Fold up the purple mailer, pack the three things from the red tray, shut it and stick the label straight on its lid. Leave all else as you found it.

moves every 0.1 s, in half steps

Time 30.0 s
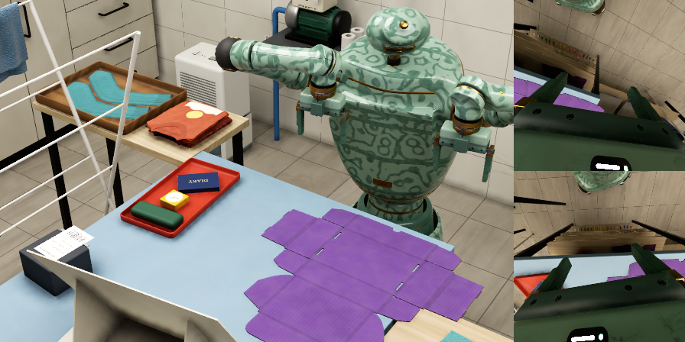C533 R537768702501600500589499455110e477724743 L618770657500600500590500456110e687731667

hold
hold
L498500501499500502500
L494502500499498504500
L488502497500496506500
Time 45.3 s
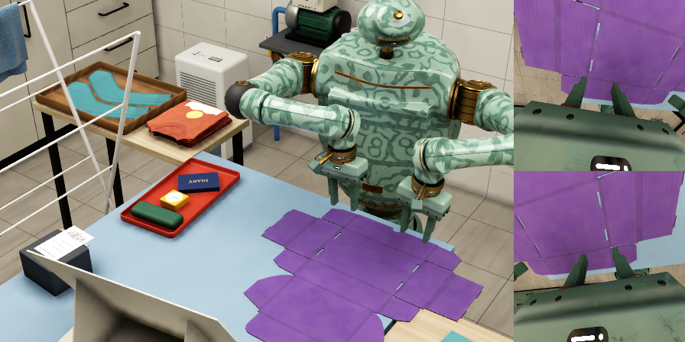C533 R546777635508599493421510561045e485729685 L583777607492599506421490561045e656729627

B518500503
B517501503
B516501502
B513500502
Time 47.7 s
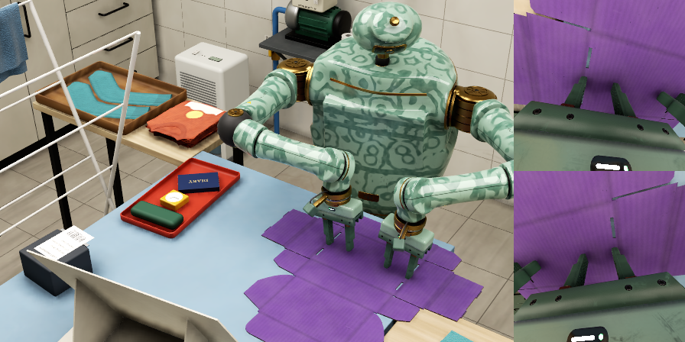C533 R543798623508599493421511560045e481742672 L574798600492599506421490560045e648740615

hold
R476504503500496500500 L478506510502494501500
R450504506500490500500 L457506519502488501500
R434504506500486500500 L443506525501486502500
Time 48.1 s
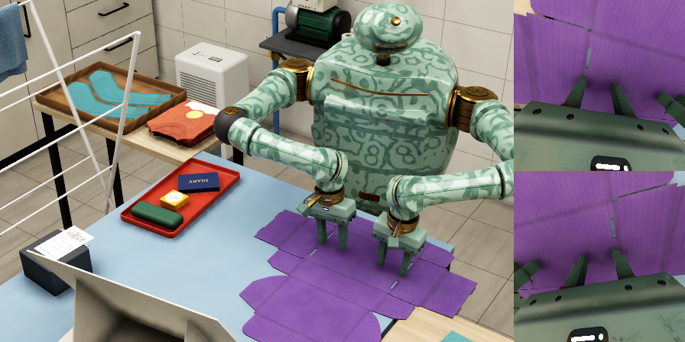C533 R539798624508599494419510557044e478742674 L570798602492600506418491557045e645740614

R430504505501486498500 L440506526501484502500
R432506505500484500500 L443506525501484502500
R434506506500484500500 L443506525501486502500
R432506505500486500500 L443506525501486502500
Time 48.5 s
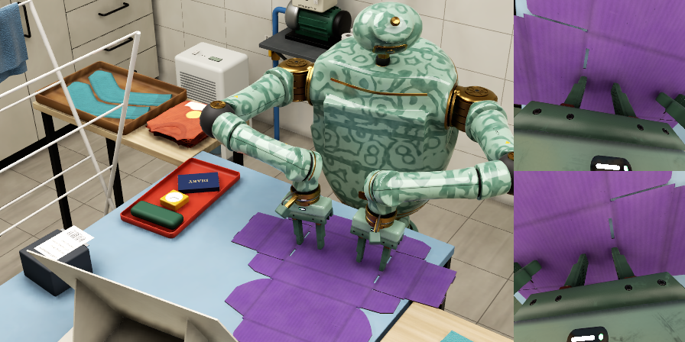C533 R525798625509599495413511548044e469741680 L559798607492600504413491548045e635741613

R432504505500486500500 L441506524501486502500
R432506505500484500500 L441506524501486502500
R434500504500486500500 L446502522501486502500
R443482496500492500500 L471482498
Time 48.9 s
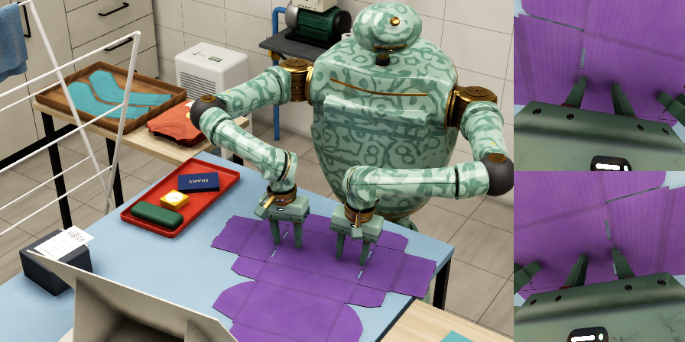C533 R512798626510599496408510539045e463740686 L548798611492600503408491539045e624742613

R454462485 L500462465
R452462471 L525464435
R440482464500502500500 L534484418499502502500
R427498458 L535498408
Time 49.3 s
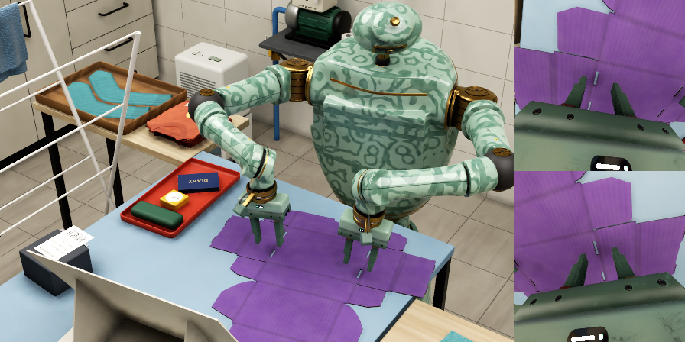C533 R498793619510599496408511539045e462736688 L551793598491599504408490539045e626738613

R427500458500502500500 L533500410500502500500
R428498460 L537500409500502500500
R433498464499502502500 L535498416
R457498477 L521500448498502499500
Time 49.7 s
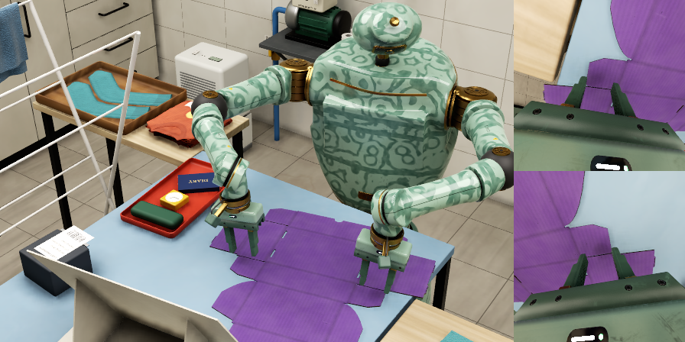C533 R484793611510599496409511540045e464736685 L558793580490599505409489539045e627738613

R482498491498502501500 L508500481
hold
L501498502
R502500501
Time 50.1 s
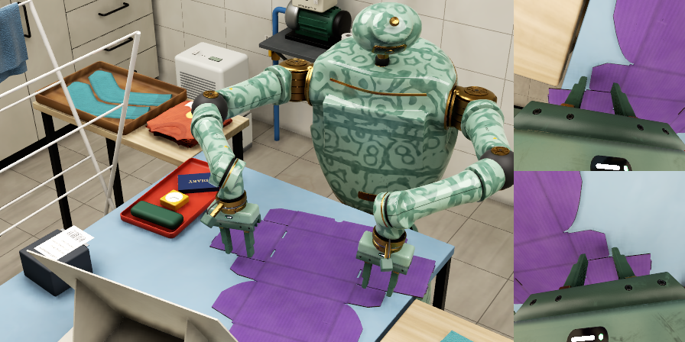C533 R483792611510599495409511540045e464736685 L559793579491599504409490540045e626738613

hold
R502502501
hold
R502500501
hold
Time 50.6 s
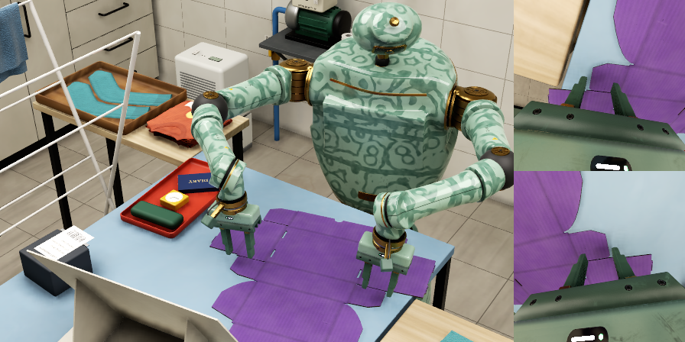C533 R483793611509599495409511540045e465736685 L559793579491599504409490540045e626738613

hold
hold
R500518500500498500500 L501518504500498500500
R501536498500496500500 L502534509499496502500
R503536497502496501500 L500534508
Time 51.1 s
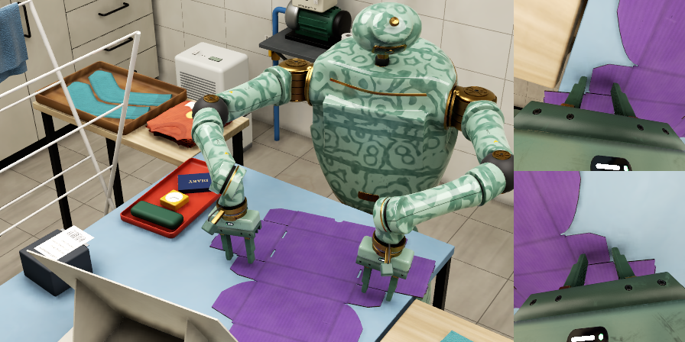C533 R483798610510599496408510539045e465738684 L559797580490599504408489539045e627740613

R507518496 L496518505500498500500
R511506497 L490508505
R513500498 L488502507
R511496497 L488498507501500502500
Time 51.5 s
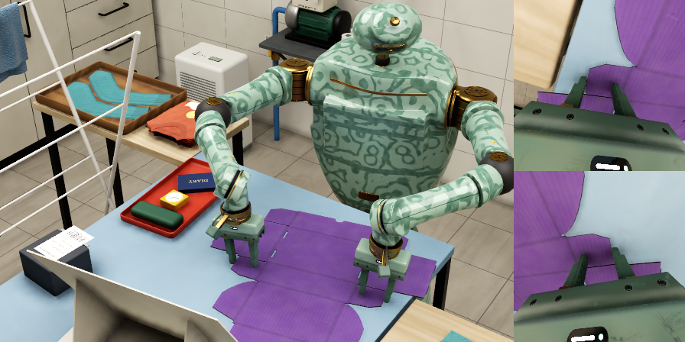C533 R485799610509600496408510538045e466739683 L558798580491600503408490538046e626741613

R505488497499500498500 L493490504
R507474498496500491500 L493478504504500509500
R511464499494500486500 L490464505506500514500
R515462498492498483500 L488460507508500517500
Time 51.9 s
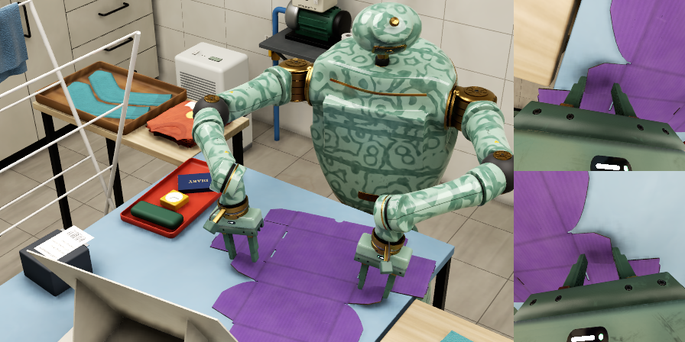C533 R485794609515599494409516538047e465738684 L557794580485599506409484537046e627740613

R514464496491498481500 L488464507507502519500
R499484502490500476500 L504484501510502524500
R483506510489500474500 L521506494511500526500
R481526509491500474500 L521528492511498526500
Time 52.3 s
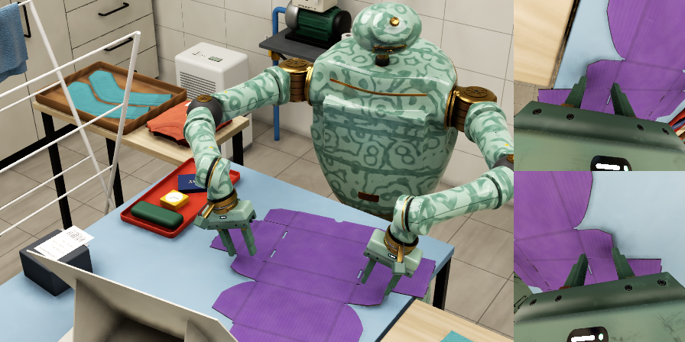C533 R485792610528595489412530537045e461740688 L558791580472595512412470537045e634742613

R491534504490500476500 L509534496508500523500
R506526500494500484500 L495526503506500516500
R514508496495500490500 L488506507505500510500
R516488494492500485500 L485492508508500515500
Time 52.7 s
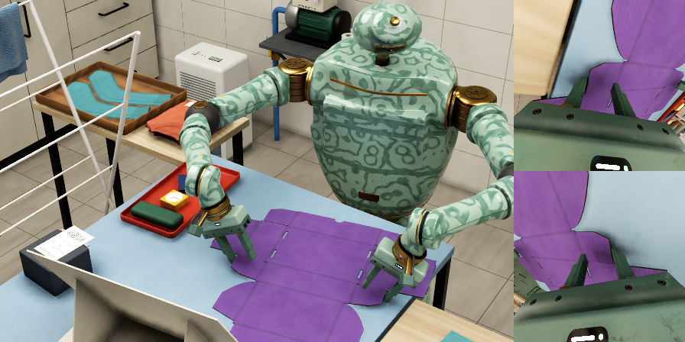C533 R485796610539591484416542535045e459746691 L558796580461591516416458534045e638748613

R509476496489500474500 L486480506509500526500
R516468494488498469500 L483470508511500532500
R523466492488500469500 L480466511512500531500
R537466486492500479500 L464466515510500522500
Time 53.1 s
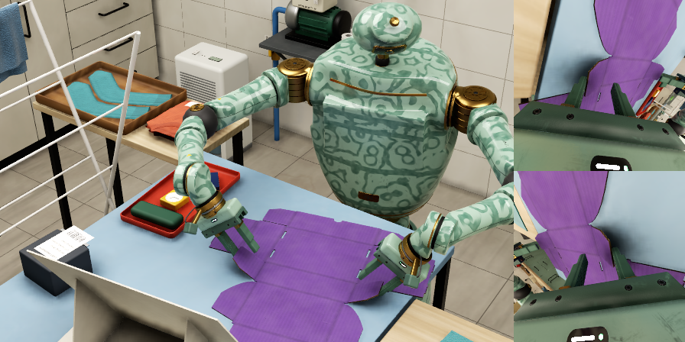C533 R488791608555580477426560531045e457749694 L555791581445580523426440531045e642752614

R551468482495500488500 L450466521505500512500
R561472478 L440472526
R561480476 L440480528
R559496476 L440496526
